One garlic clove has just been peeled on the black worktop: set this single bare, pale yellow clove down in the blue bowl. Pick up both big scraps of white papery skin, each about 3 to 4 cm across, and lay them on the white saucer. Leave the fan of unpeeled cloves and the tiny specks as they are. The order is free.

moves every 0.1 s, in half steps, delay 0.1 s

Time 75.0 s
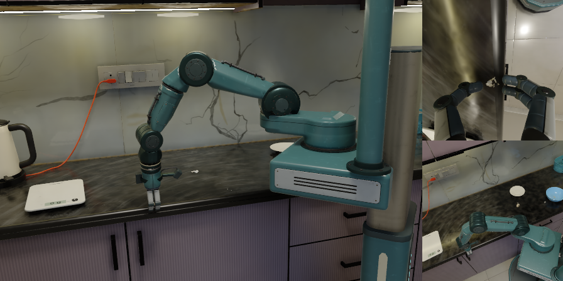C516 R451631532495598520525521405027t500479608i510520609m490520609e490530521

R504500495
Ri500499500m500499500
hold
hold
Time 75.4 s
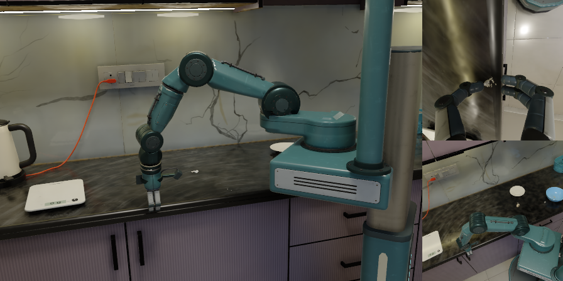C516 R451631531495598520525521405023t500480608i510518609m490518609e490530520

Rt500501500
hold
Rt500504500i500498500m500498500
Rt500501500i500499500m500499500
hold
R503498500502500501500t500500499i500499500m500499500
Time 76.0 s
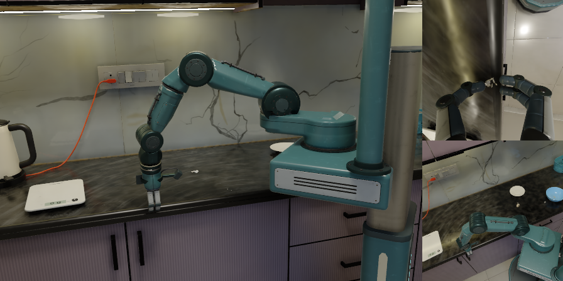C516 R451631531495598520525521405020t500482609i510516609m490516609e490530520

R504498498
R504500498502500501500
Rt500501500
R503498500
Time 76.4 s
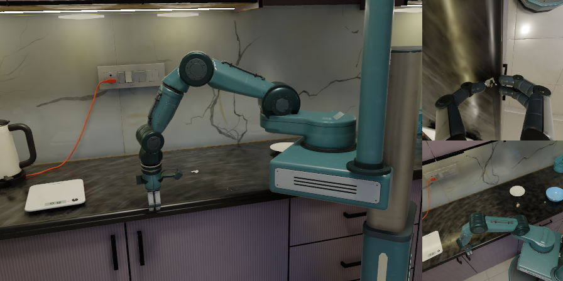C516 R452632531494598521525522406019t500482608i510516609m490516609e490530520

hold
hold
hold
hold
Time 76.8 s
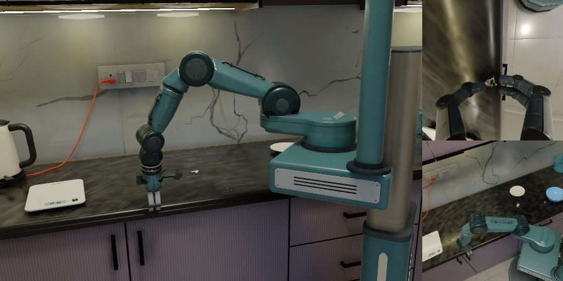C516 R452632531494597521525522406018t500483608i510515609m490516609e490530520

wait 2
R503498503
R505498504
R507500504
R508500499
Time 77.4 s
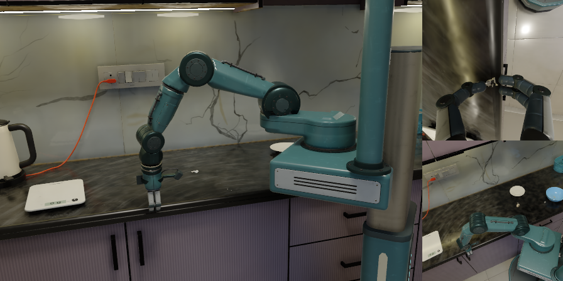C516 R452632532494597521525522406018t500483608i510515609m490516609e490529520

R505498497
R504498495
R504498495
hold
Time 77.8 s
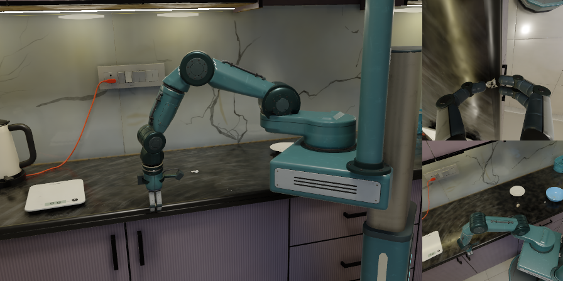C516 R453632531494597522525522406018t500483608i510515609m490515609e490529520

hold
R503500500
hold
R502498501503500500500
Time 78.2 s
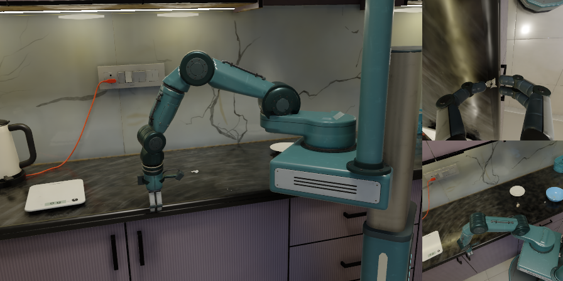C516 R453632531494597521525522406018t500483608i510515609m490515609e490529519

R502496504504500501500
R500498506504500501500
R500498503504500501500
R502498501
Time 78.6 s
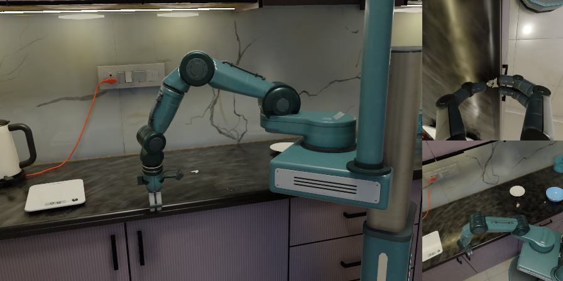C516 R452632531494597524525525406018t500483608i510515609m490515609e490529519

hold
hold
Rt500504500i500496500m500496500
Ri500495500m500495500
Rt500504500i500495500m500495500
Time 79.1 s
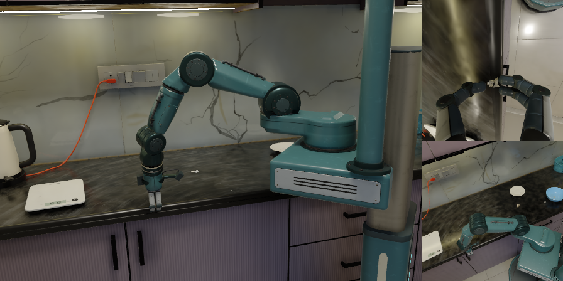C516 R452631531494597525525526407014t500485608i510514609m490514609e490529519

Rt500503500
Rt500499500i500500499m500500499
Rm500501500
hold
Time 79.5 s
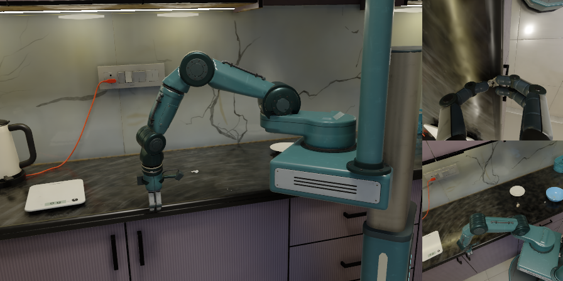C516 R452631531493597525525526407009t500487608i510511609m490510609e490529519

Rt500501500i500499500m500499500
R503500500
Rt500503500i500498501
Rt500501500i500501501
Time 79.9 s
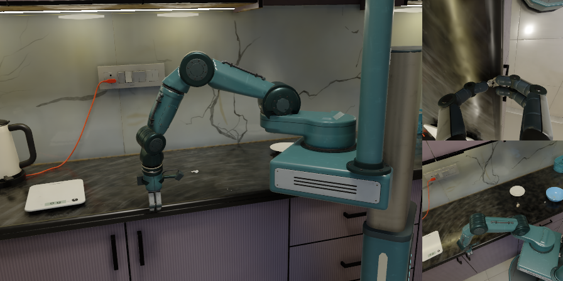C516 R452632531494597525525526407010t500487608i510511608m490511609e490530519

hold
Ri500501500m500501500
hold
hold
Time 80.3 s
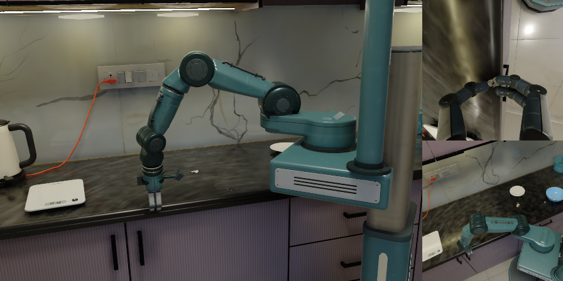C516 R452632531494597525525526407009t500487608i510512609m490510609e490530519

Ri500499500
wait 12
R502498501497500500500
hold
R503498500496500499500i500499499
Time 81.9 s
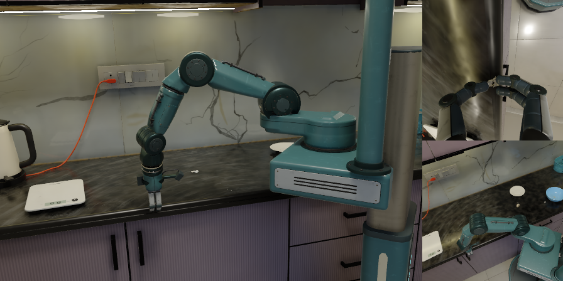C516 R452632531494597524525525406010t500487608i510511609m490511609e490530519

R503498500496500499500m500499500
hold
hold
hold
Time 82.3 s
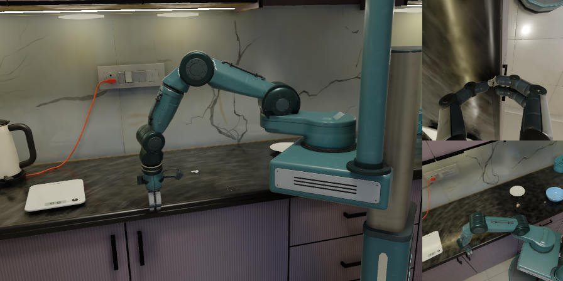C516 R452631531494597522525523406009t500487608i510511608m490510609e490529519

hold
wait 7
R504500501491500498500
R503498503484500497500
R503496503483500495500t500501500i500500501
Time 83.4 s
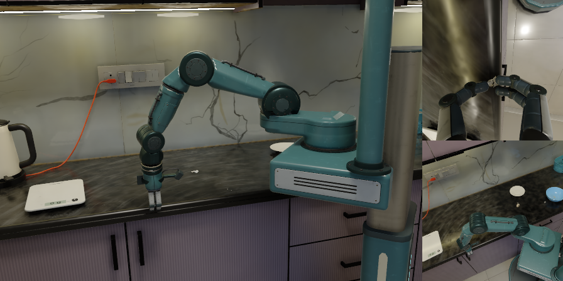C516 R452632531495598520525520405009t500487608i510511608m490510609e490529520

R502496501483500495500
hold
R503498500
hold
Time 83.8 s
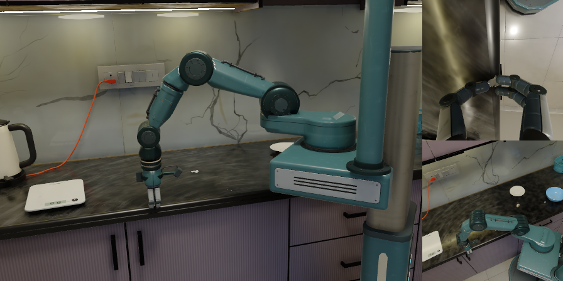C516 R452631531498600509525509404008t500488608i510511609m490510609e490529524

hold
R503496503496500499500
R503494503491500498500
R500492506493500499500
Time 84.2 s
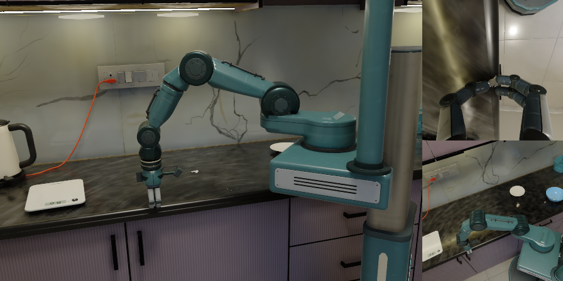C516 R452631531498600507525507404008t500488608i510511609m490510609e490529525

R499490510494500500500
R500488516493500499500
R498488520491500498500
R496488523491500498500
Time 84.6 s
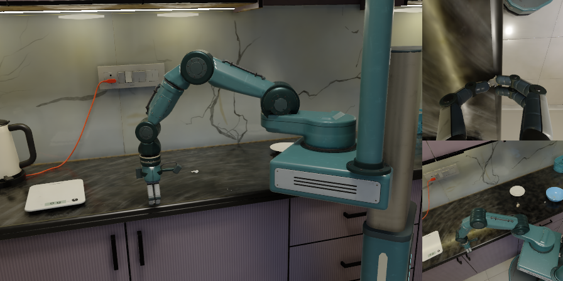C516 R452629533499600501526501403008t500488608i510511609m490510609e491529529

R497488521493500499500
R501492514
hold
R502498501
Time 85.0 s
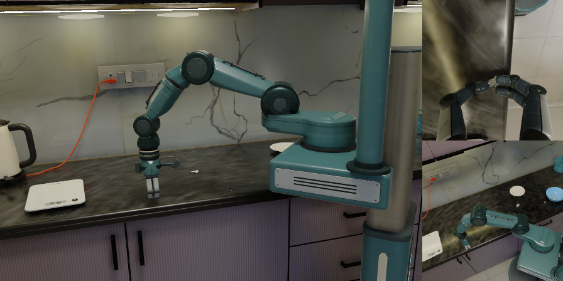C516 R451627537500600497525497403008t500488608i510511609m490510609e492530532

hold
hold
R504472501
R506446502500502500500
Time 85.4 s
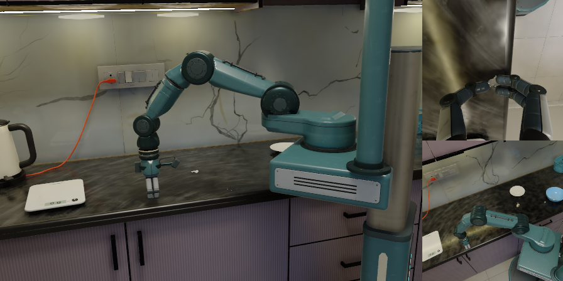C516 R450627537500600497525497403008t500488608i510511609m490510609e492530532

R515428510501504498500
R528424522501508498500
R550444544500510500500
R568472562503512500500
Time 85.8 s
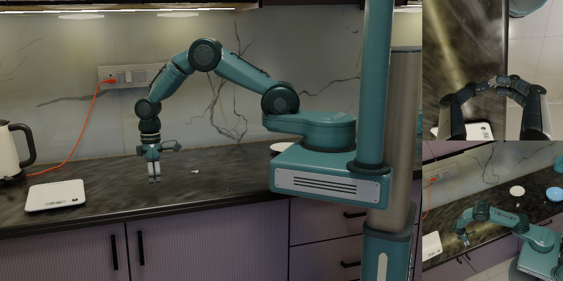C516 R455611541500600498521498402008t500488608i510511609m490510609e501517534

R576488572503514500500
R577496570503514500500
R578500569503514500500
R578500569501514498500
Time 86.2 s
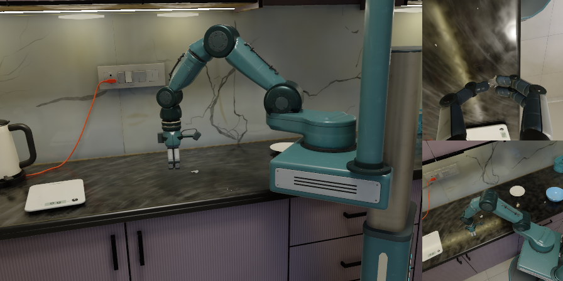C516 R469609554500600500512500401008t500488608i510511609m490510609e509512541

R578498571501514498500
R578498571503514500500
R578500571503514500500
R577500570503514500500
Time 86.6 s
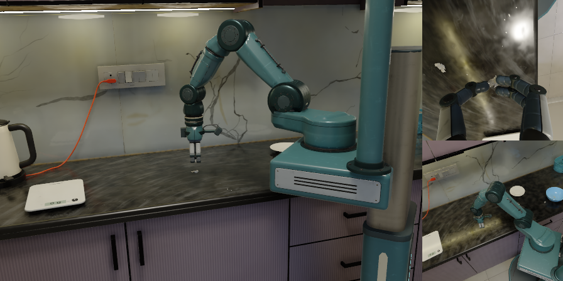C516 R488609572500600502500502400008t500488608i510511609m490510609e522509552

R577498570503514500500
R578498569503516500500
R578500569504516501500
R577500570504514501500
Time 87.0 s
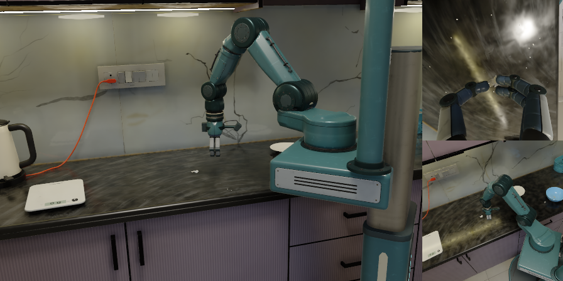C516 R503609585500600503490503401008t500488608i510511609m490510609e530508559

R575498569503514500500
R577498567503514500500
R578498569503514500500
R575498569504514501500
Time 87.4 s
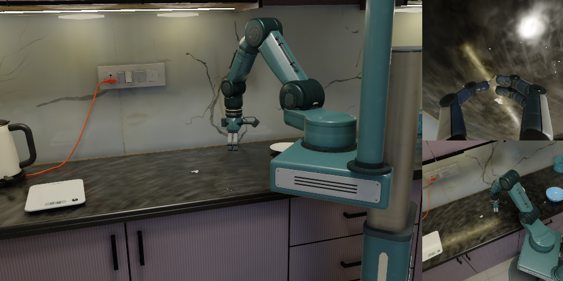C516 R519609601500600505479505402008t500488608i510511609m490510609e541509567

R575500569504514501500
R577500567504514501500
R577498567504514501500
R575498569504514501500
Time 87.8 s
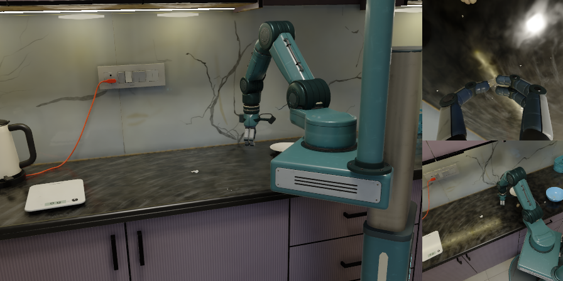C516 R536610616499600507469507405008t500488608i510511609m490510609e552511575

R577498567502514501500
R577498567502514501500
R577498567504512501500
R577498567504510501500
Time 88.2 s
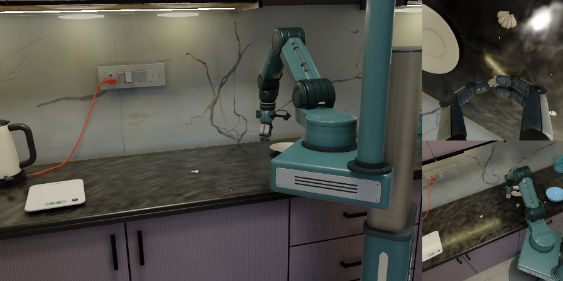C516 R553609632499600508459507409008t500488608i510511609m490510609e563517583

R574498567503508500500
R574500567503504500500
R572508566
R568520562
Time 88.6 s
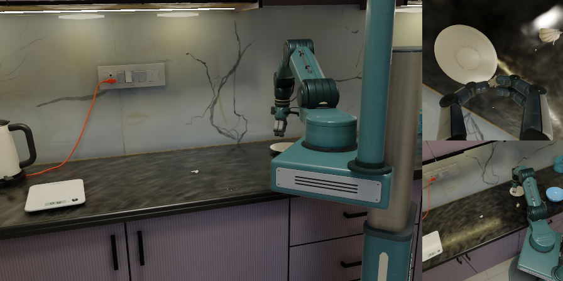C516 R572610649499600510454508412008t500488608i510511609m490510609e575531592

R550542544
R530564526
R512562513
R503550503
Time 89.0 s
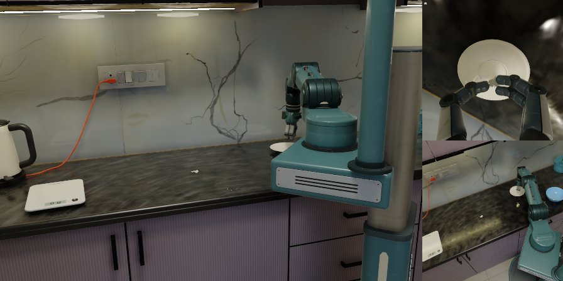C516 R581619658499600510454508412008t500488608i510511609m490510609e579547596

R498536499
R498524499
R500512497
hold
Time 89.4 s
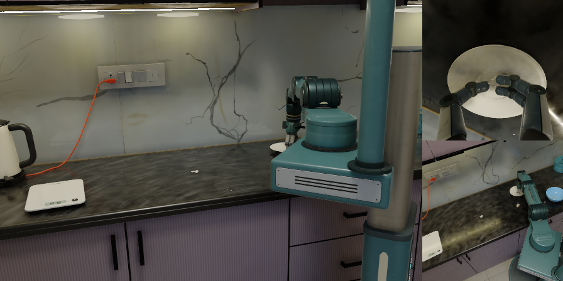C516 R582628658499599510454509412008t500488608i510511609m490510609e579557596

hold
hold
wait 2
Rt500496500i500504500m500505501
Rt500491501i500508500m500510501
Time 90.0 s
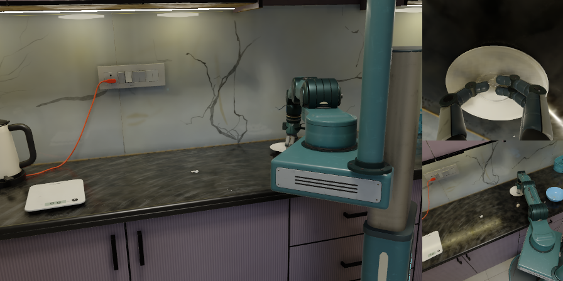C516 R582629658499599511454509412008t500488608i510511609m490510609e579557596

Rt500490501i500510500m500511500
hold
Rm500504500
hold
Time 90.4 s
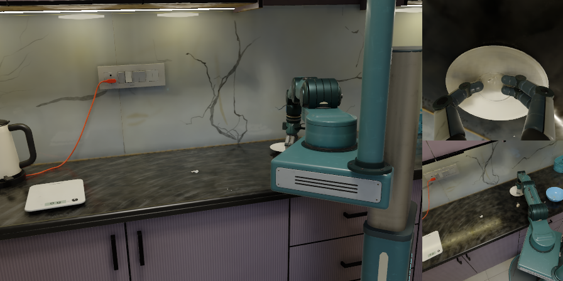C516 R582629658499599511454509412027t500479609i510520609m490520609e579557596

Rt500500499
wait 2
R500496497
R500490497
R500484497
R500476497
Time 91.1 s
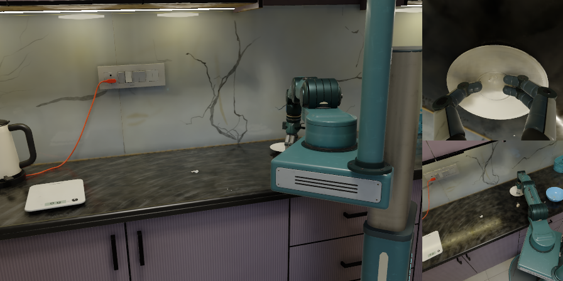C516 R582628659499599511454509412029t500478608i510522609m490521609e579557596

R500478494
R500488494
R500494497
hold
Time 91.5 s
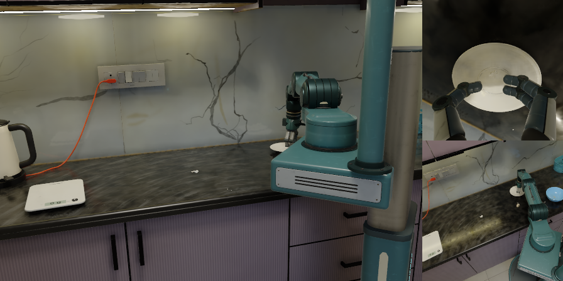C516 R582624658499599511454509412029t500478608i510522609m490521609e579552596

hold
R492482493500502500500
R482466487500508500500
R457470473500518503500
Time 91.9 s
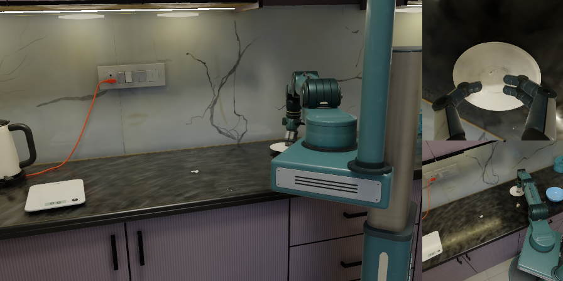C516 R580622658499599511453509412029t500478608i510522609m490521609e578547596

R433480458499530504500
R420490451497542503500
R414496449497550503500
R412498449498552506500
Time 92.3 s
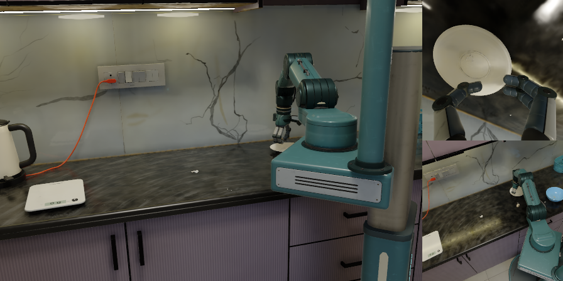C516 R568618651500599510435508424029t500478608i510522609m490521609e570535594

R413498450496554505500
R416498450497554503500
R414498449497552503500
R413498448497552503500
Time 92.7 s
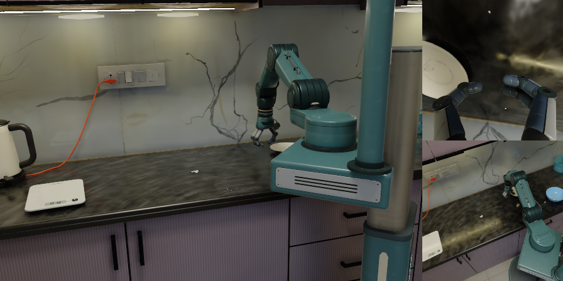C516 R549618641501600509410505456029t500478608i510522609m490521609e557528589

R413498450496554502500
R415498452496554502500
R414498449496554502500
R414498449496554502500
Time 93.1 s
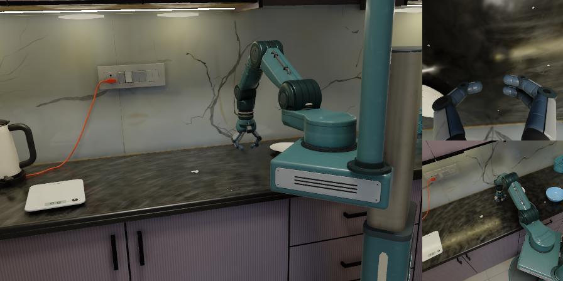C516 R529618630502600506400503495029t500478608i510522609m490521609e543525584

R413498450496552502500
R413500450494552500500
R415500452494554500500
R415498452496554499500
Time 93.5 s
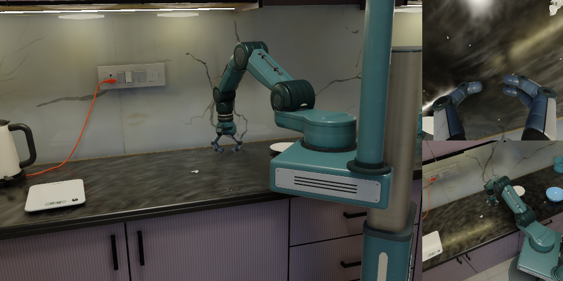C516 R507618618504600501408503539029t500478608i510522609m490521609e527527576

R416498450496550499500
R417502452497538500500
R422508455499524502500
R442520465499512502500
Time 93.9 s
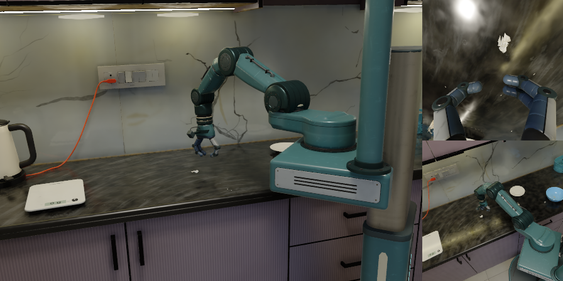C516 R491618609504600497424505565029t500478608i510522609m490521609e518530572

R467530479
R487522491
hold
R501500498
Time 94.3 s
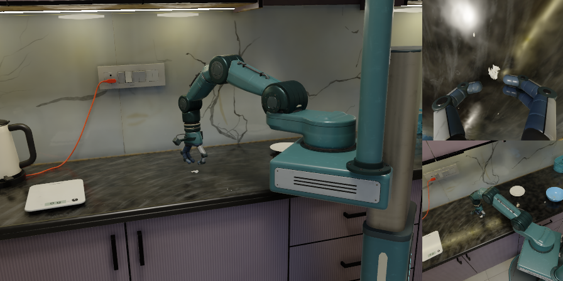C516 R481624603504600496428505569029t500478608i510522609m490521609e512535569

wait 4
R501498498
hold
hold
hold
R501516498
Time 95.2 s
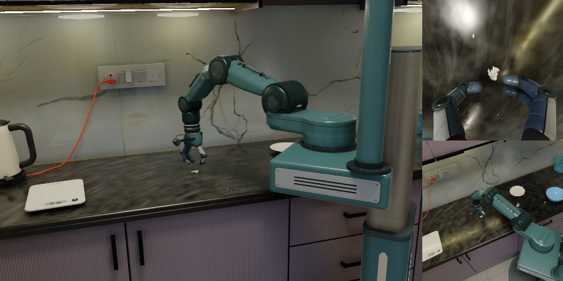C516 R481624603503600496428505569029t500478608i510522609m490521609e512535569

R501534498
R501534498500498500500
R503526497
R508512494
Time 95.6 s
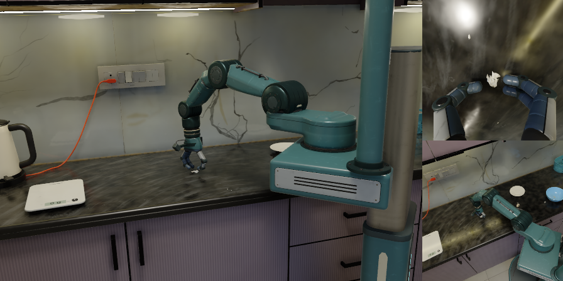C516 R481629603504600496427506569029t500478608i510522609m490521609e511539570

R512502489502502501500
R517500483500512500500i500499500
R518500479500522500500
R516500479500532500500
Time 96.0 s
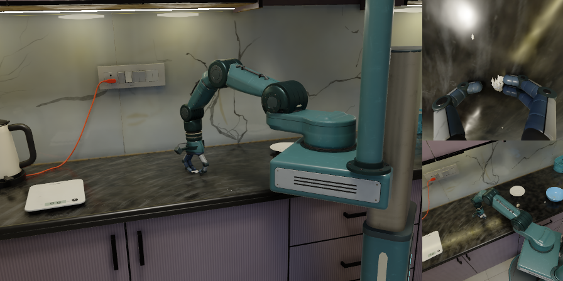C516 R483631601503600496430505571030t500478608i510522609m490522609e511538570

R516498479500540500500m500499500
R513498479500544500500
R510500477500546500500
R508500475498546499500
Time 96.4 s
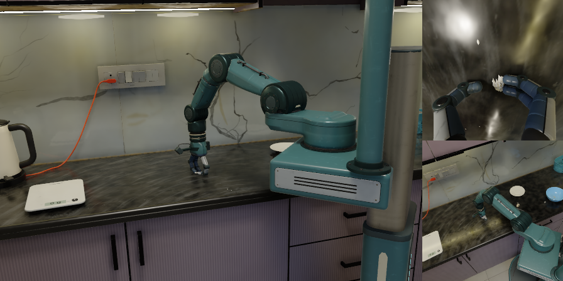C516 R486631597502600496453505588029t500478608i510521609m490521609e512533568

R507498477498544499500
R503498476500544500500
R502500470500544500500
R503500460500528500500
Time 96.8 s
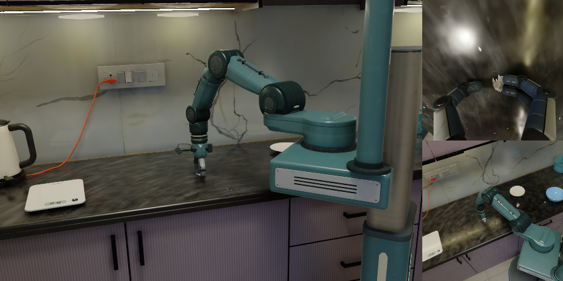C516 R487631591500600495490505599029t500478608i510521609m490521609e511530565

R504498447m500501500
R503498442i500501500
R503500442
R503500442
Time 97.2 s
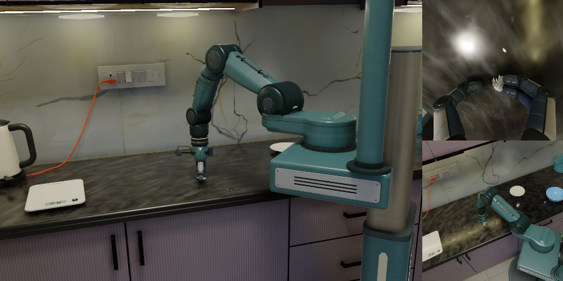C516 R487631581500600495498505600029t500478608i510521609m490521609e509526561

R503498442
R503498442
R503500442
R503500442
